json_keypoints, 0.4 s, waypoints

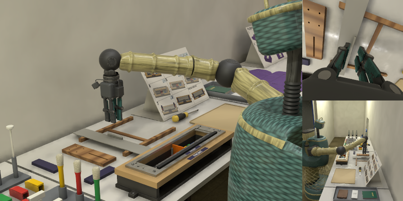R 794 103 112, -1 -1 -100, 27 -96 1, 25. Base. Camera -621 964 698, 77 -57 -30, -60 -80 -2
{"arm": {"points": [794.7, 104.0, 231.7, 788.1, 124.9, 111.6, 800.1, 81.4, 111.8]}, "base": [0.0, 0.0, 0.000]}

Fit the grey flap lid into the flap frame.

{"arm": {"points": [793.8, 103.5, 160.6, 787.3, 124.4, 40.5, 799.0, 80.8, 40.8]}, "base": [0.1, 0.1, 0.000]}
